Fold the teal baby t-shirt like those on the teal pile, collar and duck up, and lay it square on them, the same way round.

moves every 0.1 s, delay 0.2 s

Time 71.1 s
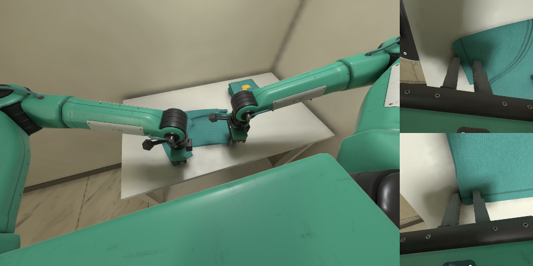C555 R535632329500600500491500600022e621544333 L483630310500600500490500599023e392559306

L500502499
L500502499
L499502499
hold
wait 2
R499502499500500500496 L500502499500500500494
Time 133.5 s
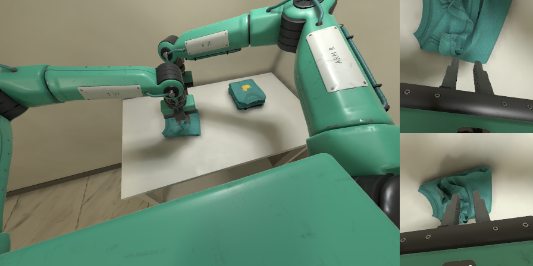C555 R483613368511598484599490510022e562531352 L485611342508599515597489520025e393546306

R505502500496501500500 L504500501499484500504e508499504
R506503499496500500500 L504500502499483499500e506498503
R506503499496500501500 L504501502499484499500
R506503499495500501500 L504501502498483499500
R506503500495500501500 L504502502498483499503
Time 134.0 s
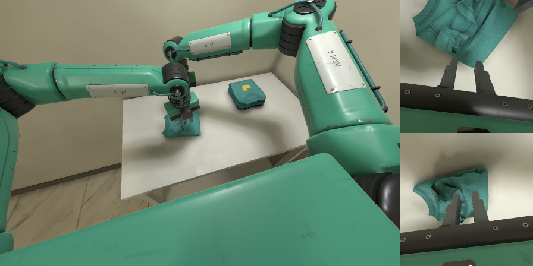C555 R485614369510597477599492511019e564534353 L488611343505599515587488547029e396545308

R506504500495501501500 L504502503499483499500
R506504499495501501500 L504503503499483499500
R505504498496500500500 L504503504499482499500
R505504499496500500497 L503504504499482499503
R504505499495500501500 L502505504499482499500
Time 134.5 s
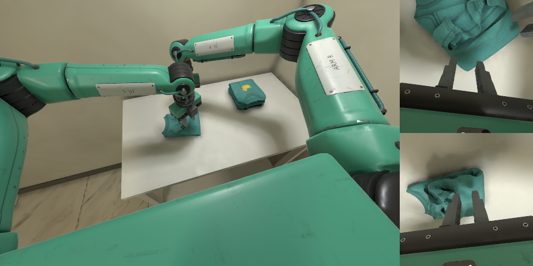C555 R488617369508594468599495510019e567537353 L490613345503599513568489572032e400546310

R504506498495500501500 L501506505499483499500
R504506498495500501500 L501507505499483499500
R503506498495501501500 L501507505499483499504
R503506498496501500500 L501507505499483499500
R503505498496500500500 L501507505499483499500
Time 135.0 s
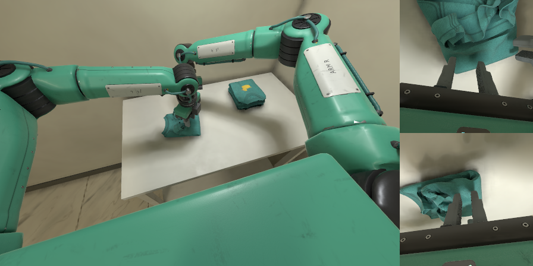C555 R491620369507591459599497510016e569542354 L491616348501599511541490591039e403549311

R502505498496500501500 L500507504499483499500
R502505498496500501500 L500506504499484499503
R502505498496500501500 L500506504499485499500
R502504498496500500497 L500506503499485499500
R501504498496500500500 L499505503499486499500
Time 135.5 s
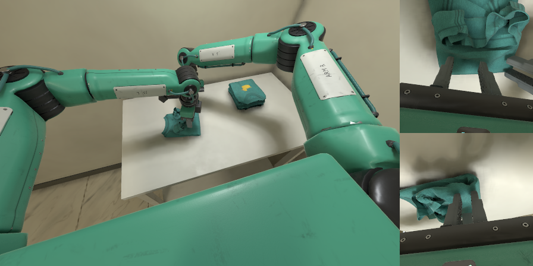C555 R492623368506588452599499510016e569546354 L491620351500600509511491599042e406552312

R500503498496500501500 L499503503499487499500
R500501498 L500502501499492500500
L500500499500497500503
L500499498500500500503
R500499499
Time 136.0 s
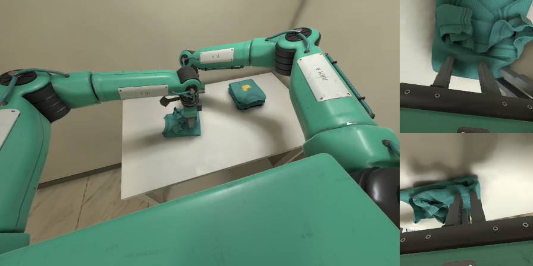C555 R493625368505585447599500510013e569549354 L491623353499600506490494599042e407554313

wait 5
R499499498 L498499499
hold
hold
hold
hold
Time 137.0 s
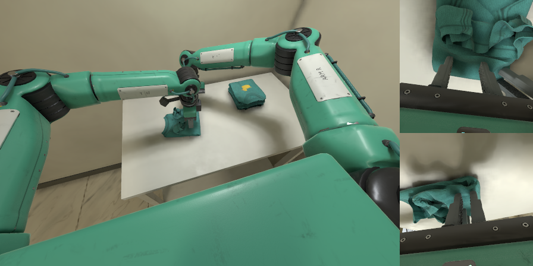C555 R493625368505585447599500510013e569549354 L491623352499600506491494599045e407554313

R499501499500501499500
R499503499
R499505499
R500505499
R500505499
R500505499
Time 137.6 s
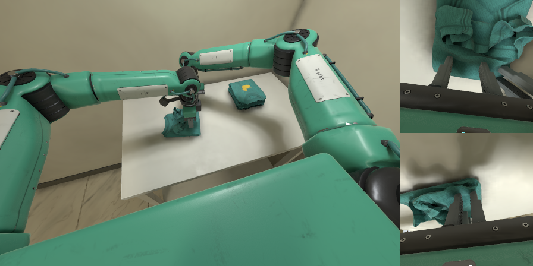C555 R492627368505585447600500509013e568550354 L491623352499600506491494599045e407554313

R500505499
R500505499
R499504499
R500505499
R500499499
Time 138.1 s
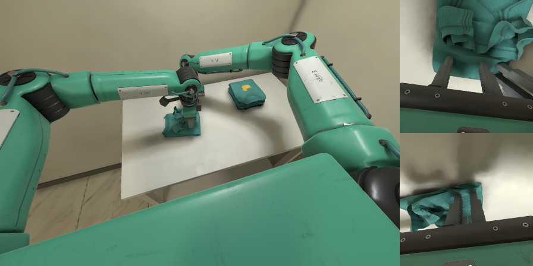C555 R492630368505585447600500509013e568552355 L491623352499600506491493599045e407554313

hold
hold
hold
hold
hold
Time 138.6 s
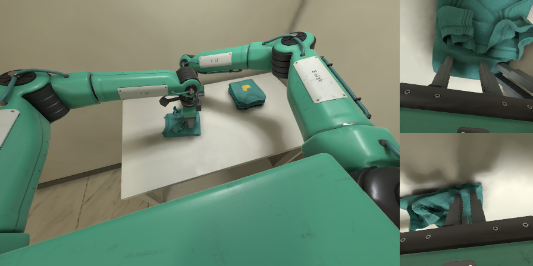C555 R492630368505585447600500509013e567552355 L491623353499600506491494599045e407554313

hold
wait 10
L500501499500500500511
L500502500501500500500
L500503500
L499504500
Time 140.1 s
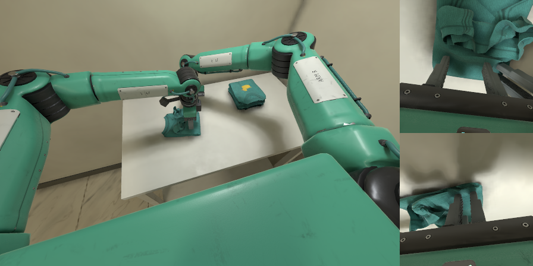C555 R492630368505585447600500509013e568552355 L491623353499600506491493599056e407554313

L499505501
L500505501
L500504501
L499502500
L497501499
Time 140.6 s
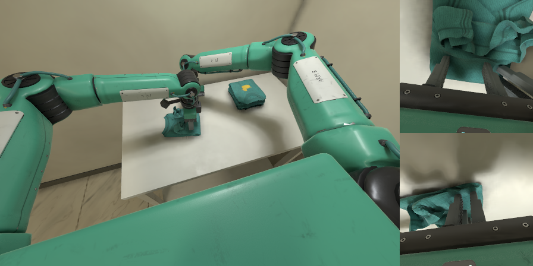C555 R492630368505585447600500509013e568552355 L491626353499600507491493599056e407556313

L495500499
L493499499
L491499498
L490499498
L489499498
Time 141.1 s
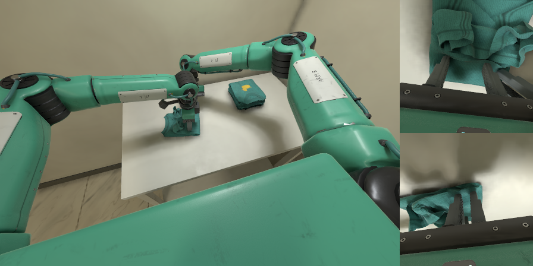C555 R492630368505585447600500509013e567552355 L489626353499600507491493599056e406556312

L488499498
L488499498
L487499498
L488500498
L488500498
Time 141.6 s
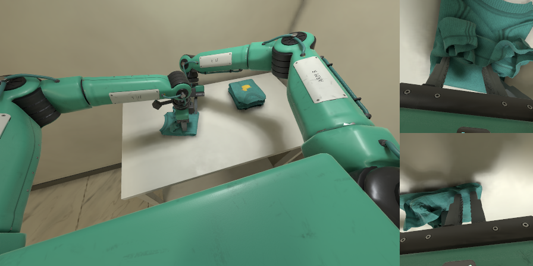C555 R492630368505585447600500509013e568552355 L483626353499600507491493599056e401556310

L488499498
L488499498
L488500498
L490500498
L491499498
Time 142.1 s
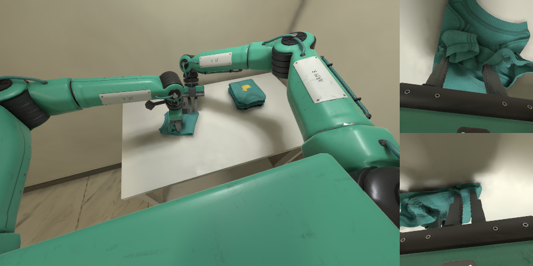C555 R492630368505585447600500509013e568552355 L476626352499600507491493599056e394556307

L492499498
L493499498
hold
hold
hold
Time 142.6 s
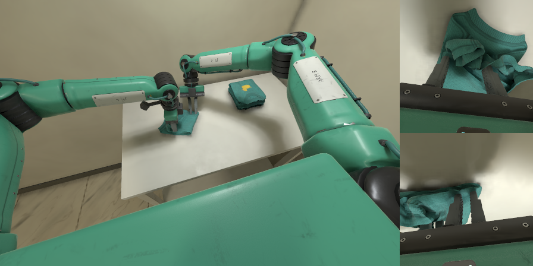C555 R492630368505585447600500509013e568552355 L472626352499600507491493599056e392555306

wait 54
R500498499 L501494500
R500496499500499500500 L503488500
R500494499 L505483500
R500493499 L506481499499499500500
R500492499 L505482500
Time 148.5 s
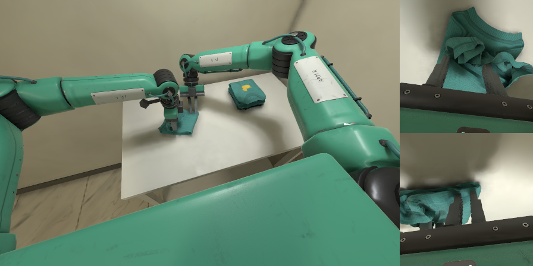C555 R492629368506585447600500510013e568551355 L473623352499600507491493599056e392554306

R500493499501500500503 L504485499500501500497
R499494499502501500503 L502490498501506500497
R499495499503501500500 L501494497501512500500
R499494501503502500500 L500496497501514501500
R498493501503502500500 L500496497500515502497
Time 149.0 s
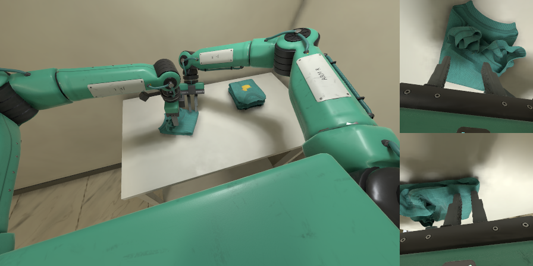C555 R492626368505586449600500509016e568549354 L475616352499600507496493600053e393550307

R498492501503502500500 L501495496500516502500
R498492501504501500503 L501495496501517501500
R498492501504501500500 L500495495501517501500
R497492501504502500500 L500495495501517501497
R497491502504502500500 L500495496500517501500
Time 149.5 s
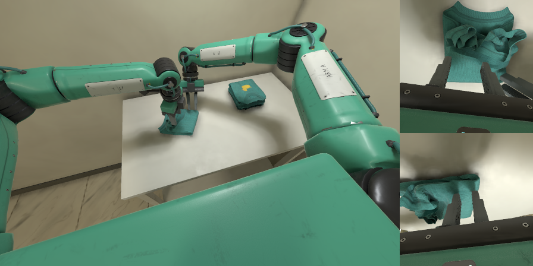C555 R491622369504589454600499506019e570546354 L476614350499600508525492596050e393549306

R497491502504502500500 L501495495500517502500
R497491502504502500500 L501495495501518502500
R496491502504502500503 L501495495501518502496e501495500
R496492502504502500500 L501495495501518501500e499495499
R496493502504502500503 L501496495501518501500
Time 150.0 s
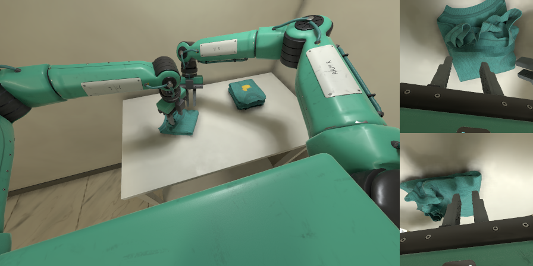C555 R490618370502592460600499503019e570542354 L476612348499600510555493583043e392547306

R496493503504502500500 L501497495500519501500
R495493503504502500500 L501497496500519502496
R495494502504502500500 L501497496501518502500
R495494502505502500500 L501498496501518502500
R495495502505501500503 L501499496501518501500
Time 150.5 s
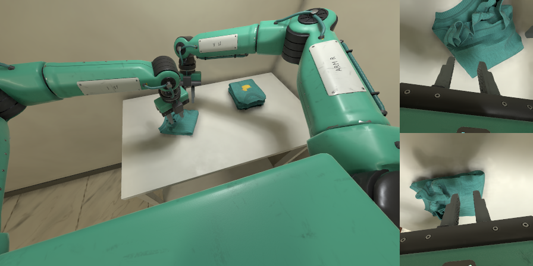C555 R487615372501594467600499499023e570539353 L477610346499599511580494560039e392545305

R495496502504501500500 L502499496501518501496
R495496501504502500500 L502499497500518501500
R495496502504502500500 L501499497500517502500
R495497502504502500500 L501499497501516502500
R496498501504502500500 L501499497501516501497
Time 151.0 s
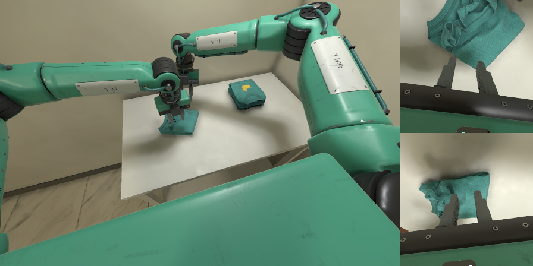C555 R485613374500597474600499496026e569536353 L478610345500599512595496531035e391545305

R496497501503502500503 L501500497501516501500
R496497501503501500504 L501500497501516501500
R497498501504501500500 L501500498500515501500
R498498500503501500500 L501499498500513501500
R498498500502501500500 L501499498500508501500
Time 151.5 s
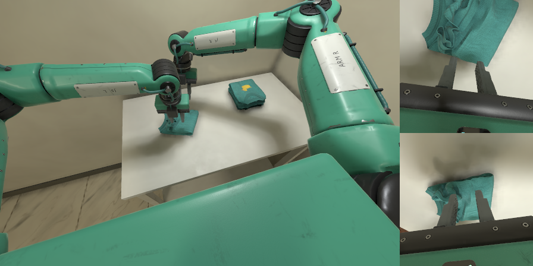C555 R483612375499598480600499493030e568534353 L478610344501599514600499501032e391545305

L500499499500503501497
R500499499 L500499499500500500497
hold
hold
hold
R496500498500500501518 L496501500501500500509
